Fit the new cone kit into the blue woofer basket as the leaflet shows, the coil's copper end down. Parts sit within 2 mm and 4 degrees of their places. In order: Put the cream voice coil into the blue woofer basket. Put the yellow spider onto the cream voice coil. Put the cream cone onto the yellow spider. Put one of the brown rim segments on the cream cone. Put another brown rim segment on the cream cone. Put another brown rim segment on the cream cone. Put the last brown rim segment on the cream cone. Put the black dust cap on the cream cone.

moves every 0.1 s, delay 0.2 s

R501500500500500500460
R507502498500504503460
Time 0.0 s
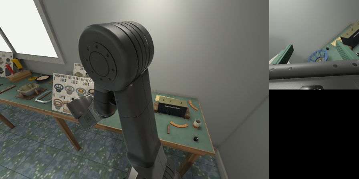C536 R481586376564507576567543440110e495516298

R516505496499510507460
R522507495498515510500
R523508495499516511466
R523508494499516511500
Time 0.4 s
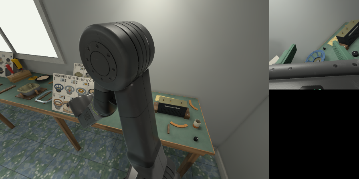C536 R485588375570512570558547433083e495516298

R523508494500517510500
R522507494500517510500
R521508494500516510500
R521507494501516510500
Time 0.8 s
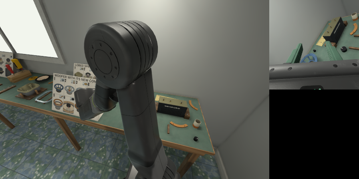C536 R496592373584526548529554421060e497516300

R521508494502517510500
R520508494502517510500
R520507493502517509500
R519507493502517509500
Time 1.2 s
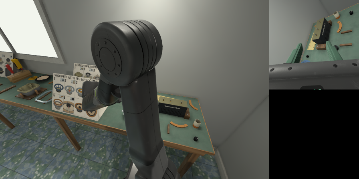C536 R504595370588538528500558419060e499515301

R519507494503516509500
R519507494503516508500
R519507494503517508500
R518507494503517508500
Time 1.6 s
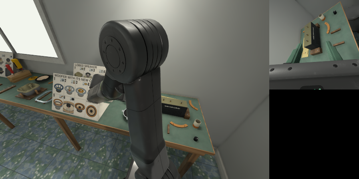C536 R512599367587549508473559424060e502515303

R517507494504517508500
R517506495504517508500
R517506495504517507500
R517507494504517507500
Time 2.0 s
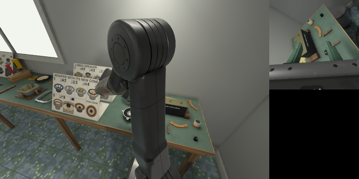C536 R519601365581558491451559436060e505515304

R516507494504518507500
R516507495505518507500
R516507496505517506500
R516506495504517506500
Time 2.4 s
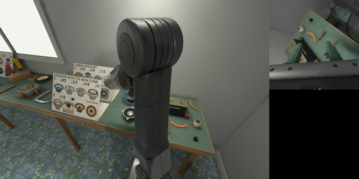C536 R526605363568568473428555458060e509515306

R516506495504517506500
R515506496505517505500
R515506496505518505500
R515506496505518505500
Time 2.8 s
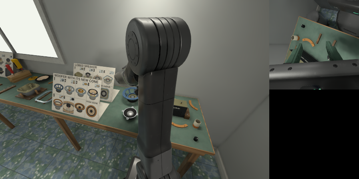C536 R533608361554575462416551482060e513514307

R515506496505518505500
R514506496505517505500
R514506497505517505500
R515505497505518504500
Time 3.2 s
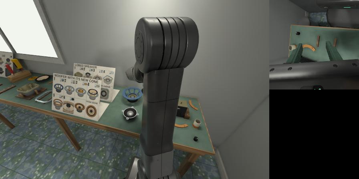C536 R538610360538581456411545506060e515514307

R515505497504518504500
R514505497504518504500
R514506498505518504500
R511504498504513503500
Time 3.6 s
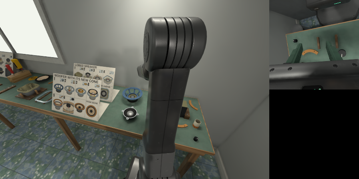C536 R545613359518587454414537535060e520514308

hold
R500500499500501500500
hold
hold
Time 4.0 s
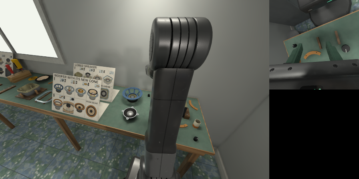C536 R548614358511589455418533547060e522514308

R504501499501505501500
R509503499503512502500
R513505498504517503500
R514506498505518504500
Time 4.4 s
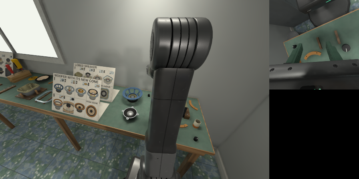C536 R549615358507589455420532551060e523515308

R515506498505518504500
R515505498504518503500
R514505499504518503500
R514505500504518503500
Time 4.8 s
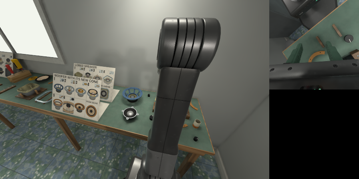C536 R556618357489592463438523575060e527515309

R514504499504519503500
R514504499504519503500
R515505499504518503500
R515505500504518503500
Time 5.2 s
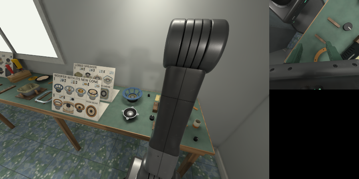C536 R561620357477593472458517589060e531515309

R515505500504518503500
R515505500504518503500
R515504500504518503500
R515504500504519503500
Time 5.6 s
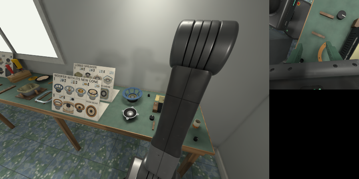C536 R568622358467593485483510598060e535516309

R515504500504519504500
R515504500504518504500
R515504501504518503500
R515504501504518503500
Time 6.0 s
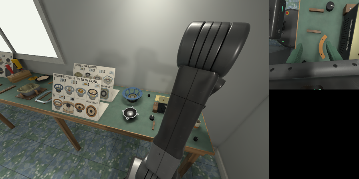C536 R575624358459591503513503599060e541516308

R516505500504518503500
R516505500504518503500
R516504500504518504500
R516503500504518504500
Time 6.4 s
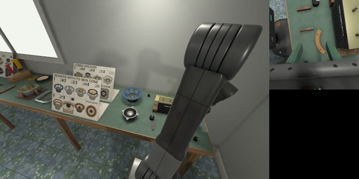C536 R582626358457588519540499592060e545517307

R517504500504519503500
R516504501504519503500
R516504501504518504500
R517504500504518504500
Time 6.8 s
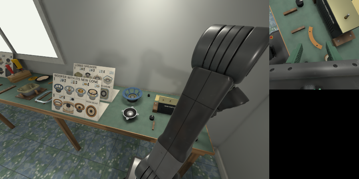C536 R589628359460585534561497579060e548518306

R518504500505518504500
R517503500505518504500
R517503500505518504500
R517504500505518504500
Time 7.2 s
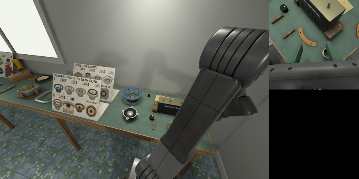C536 R597630359467579552582497557060e554519303

R517504500505517504500
R517503500505517503500
R514502500504514502500
R509501499503509502500
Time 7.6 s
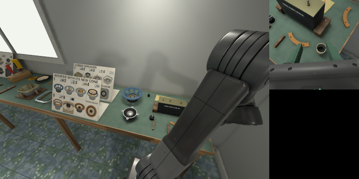C536 R605632359477573565594499534060e557520302

R504501500501505501500
R501500500
hold
hold
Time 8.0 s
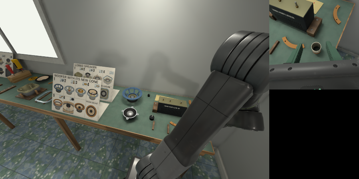C536 R608632359482571568597500525060e558520301

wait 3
R498499500
hold
hold
R499500499500501500500
R500504499500506500500
R500508498500512500500
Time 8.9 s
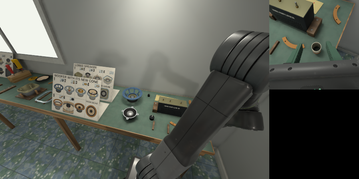C536 R608632359482571568597500525060e558520301

R500509498501515500500
R501509498500516500500
R501509498500514500500
R500508498500512500500
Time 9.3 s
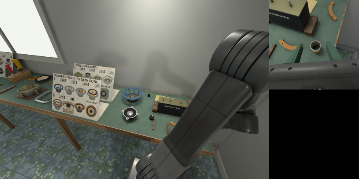C536 R608635359492571570599500511060e557519300

R500506498500509500500
R500503499500506500500
hold
hold
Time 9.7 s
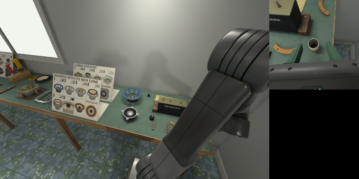C536 R609639358505571571600501493060e556519300

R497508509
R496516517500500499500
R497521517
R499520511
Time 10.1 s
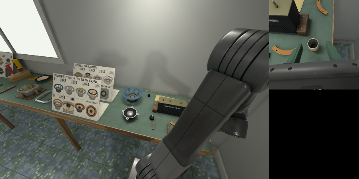C536 R608641360506571570600501490060e558520303

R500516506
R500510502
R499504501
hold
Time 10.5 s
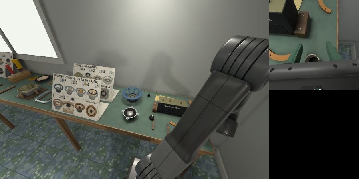C536 R608649365507571570600500490060e564524307

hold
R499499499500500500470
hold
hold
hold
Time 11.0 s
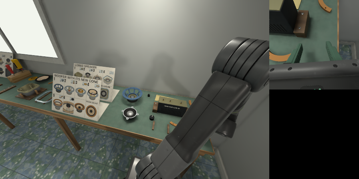C536 R608650365507571570600500490060e565524307

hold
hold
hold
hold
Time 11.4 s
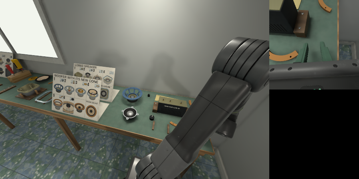C536 R608650365507571570600500490030e565524307

R497484491500500500530
R494470480
R490471468
R487483461
R488493460
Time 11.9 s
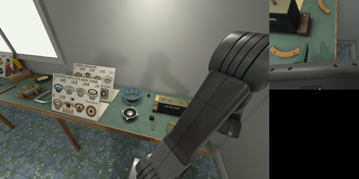C536 R607642359507571570600500490035e559520303

R489498464
R492500474
R494500484
R497500493
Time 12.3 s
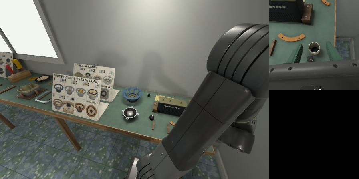C536 R602639342507570571600500490060e551516293

hold
hold
hold
R499500500
R500504505
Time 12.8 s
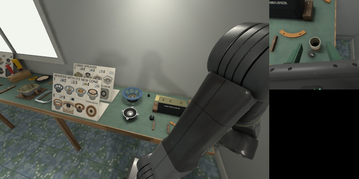C536 R601639340507571570600500490060e550516292

R502511514
R503518519
R502521515
R500519509
R500513505
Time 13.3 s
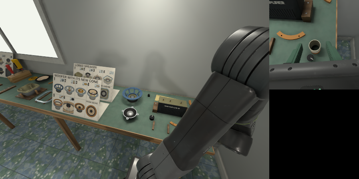C536 R602645346507571570600500490060e558519297

R499507503
hold
R499500500
R500499499500500500470
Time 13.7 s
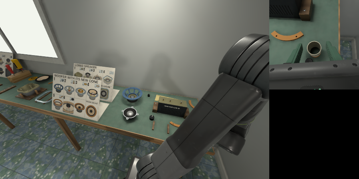C536 R602650348507571570600500490060e563521299

hold
R499500500
hold
hold
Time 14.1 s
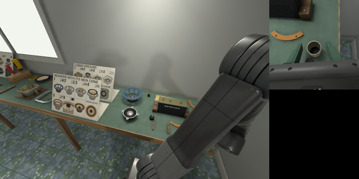C536 R602650348507571570600500490060e563521299

R499499500
hold
hold
R499500500500500500492
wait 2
R499484500500498499500
R497467500500496499500
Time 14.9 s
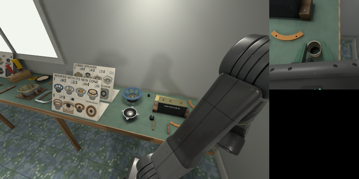C536 R602650348507571570600500490036e563521299

R491455501500494500500
R486452503500493500500
R477453505500492500500
R468458508500491500500
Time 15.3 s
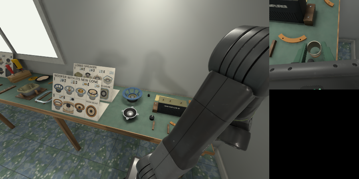C536 R601638348503571571600500496036e551516295

R459467510500491500500
R453477511500491500500
R449486511500491501500
R447493512500491501500
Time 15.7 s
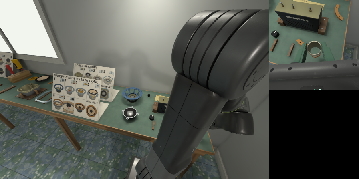C536 R586620352494571570600499509036e525512285

R447497516501491501500
R448498519501491500500
R451499523500491500500
R453499527500491501500
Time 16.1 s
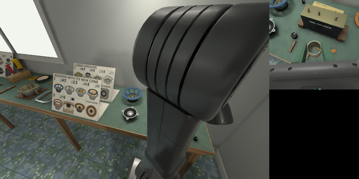C536 R564617358484571569597500522036e515512277

R456499532500491501500
R458499535500491500500
R461499538500491500500
R463499540501491501500
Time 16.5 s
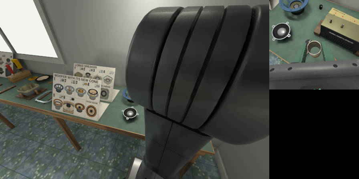C536 R546616368477571566594500533036e516512274

R466499543501491501500
R469499544500491501500
R471500546500491500500
R471500546501492500500
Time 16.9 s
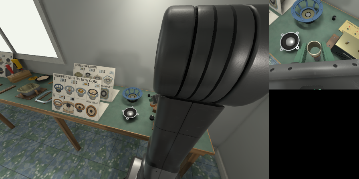C536 R530616385468571563589500545036e521511284

R472500547501492500500
R473500546500491501500
R473500546500491501500
R473501546501492500500
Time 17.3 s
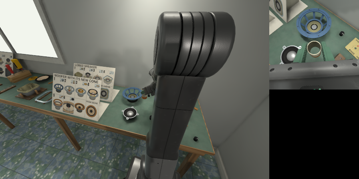C536 R518616404461571558583500556036e523513300

R474503544501492500500
R477504540500493500500
R485506527500495501500
R493507513501497501500
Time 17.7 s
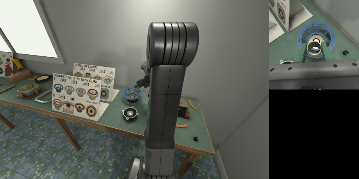C536 R505616425453571551574500568036e521519322

R498504503
hold
hold
hold
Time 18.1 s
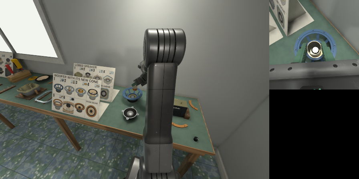C536 R501619431450571550571501570036e520521327

hold
hold
R501499498
R502499498
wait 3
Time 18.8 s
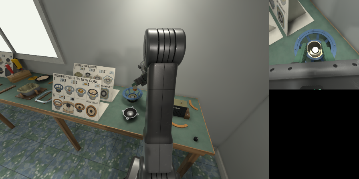C536 R502619431450571550571501570036e521521327

R490513508
R481526516500500499500
R484533513
R494530504
R500527499
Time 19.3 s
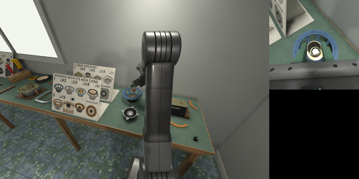C536 R498624434450571550571500570036e519524332

R501524498
R500517499
R500510499
R501504499
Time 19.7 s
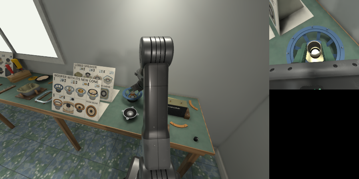C536 R496638436451571550571500570036e518529341

hold
hold
hold
R500500498
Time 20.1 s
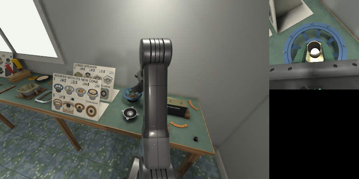C536 R496640436451571550571500570036e519529342

R500501498502500501500
R500502499
R500503499
R500504499
R500504499
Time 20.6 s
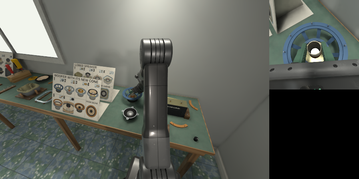C536 R496641436450570551571500570036e519530343

R501504499
R500504499
R500504499
R500504499
